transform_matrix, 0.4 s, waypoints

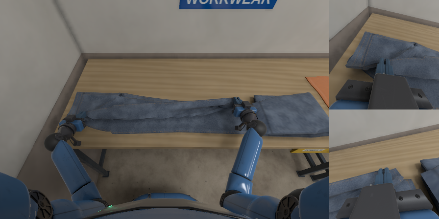R 620 -392 889, 95 0 -31, 0 -100 -1, 5. L 544 436 860, 89 0 -46, 0 -100 1, 5. Base. Head 0 55. Camera 103 0 1535, 57 0 -82, 0 -100 0
right matrix: 0.311 -0.003 0.951 0.620 -0.008 -1.000 0.000 -0.392 0.951 -0.007 -0.311 0.889; gripper: 0.005
left matrix: 0.456 -0.003 0.890 0.544 0.004 -1.000 -0.005 0.436 0.890 0.006 -0.456 0.860; gripper: 0.005
base: 0.000 0.000 0.000
head: 0.000 0.958

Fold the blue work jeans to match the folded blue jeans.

right matrix: 0.327 -0.011 0.945 0.593 -0.002 -1.000 -0.011 -0.397 0.945 0.001 -0.327 0.886; gripper: 0.000
left matrix: 0.456 0.006 0.890 0.543 -0.001 -1.000 0.008 0.440 0.890 -0.005 -0.456 0.860; gripper: 0.000
head: 0.002 0.959
